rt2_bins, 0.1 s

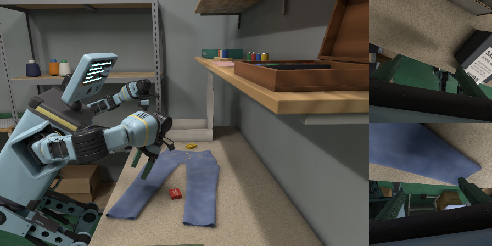R 440 -331 101, -46 -14 -87, 30 -96 0, 110. L 503 352 137, 0 0 -100, 0 -100 0, 110. Base. Camera 441 -1312 561, 18 95 -27, 98 -19 -1

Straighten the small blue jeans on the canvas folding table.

0 128 128 128 128 128 128 0 128 128 128 128 128 128 0 129 127 128
